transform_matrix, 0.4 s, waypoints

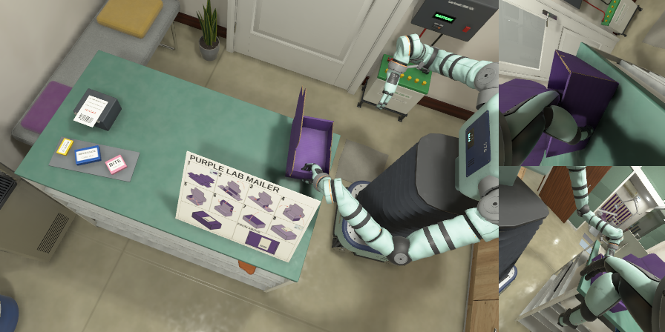R 368 -187 1015, 2 6 -100, 17 98 7, 69, tips 12 -2 104, 17 80 105, 3 80 105. L 586 156 904, 44 4 -90, -10 99 0, 10, tips 12 -30 104, 15 -53 104, 3 -53 104. Base. Camera 771 665 2101, 2 -38 -92, -97 -23 8
right matrix: -0.985 0.170 0.022 0.368 0.171 0.983 0.064 -0.187 -0.011 0.067 -0.998 1.015; gripper: 0.069; thumb: 0.012 -0.002 0.104; index: 0.017 0.080 0.105; middle: 0.003 0.080 0.105
left matrix: -0.892 -0.100 0.441 0.586 -0.092 0.995 0.041 0.156 -0.443 -0.004 -0.897 0.904; gripper: 0.010; thumb: 0.012 -0.030 0.104; index: 0.015 -0.053 0.104; middle: 0.003 -0.053 0.104
base: 0.000 0.000 0.000

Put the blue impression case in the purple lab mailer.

right matrix: -0.986 0.167 0.009 0.366 0.168 0.984 0.065 -0.188 0.002 0.066 -0.998 1.014; gripper: 0.070
left matrix: -0.855 -0.133 0.502 0.567 -0.124 0.991 0.051 0.155 -0.504 -0.019 -0.863 0.942; gripper: 0.025; thumb: 0.012 -0.020 0.104; index: 0.017 -0.059 0.105; middle: 0.003 -0.059 0.105
